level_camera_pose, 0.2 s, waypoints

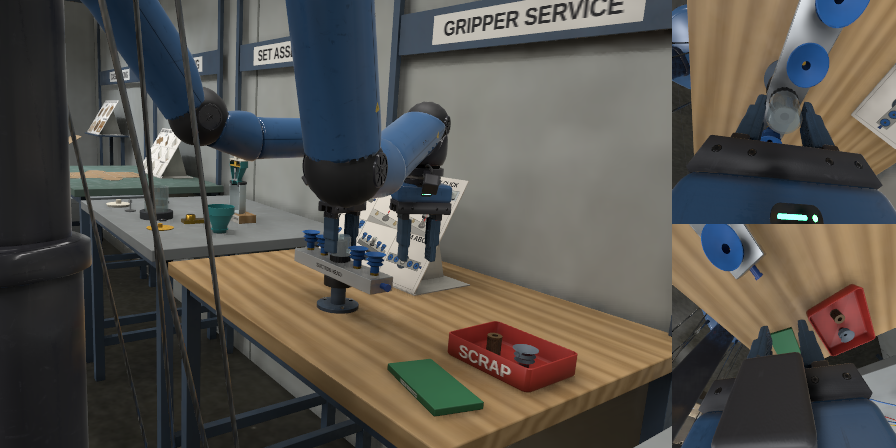R 153 218 947, 0 100 0, 98 0 18, 39. L 23 252 1134, 0 100 0, 69 0 72, 48. Base. Camera 387, 1 18 98, 100 -5 0
R538555487500600500598500518039 L506563534500600500569500572048 B500500500

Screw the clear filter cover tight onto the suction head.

L506563534500600500529500596048
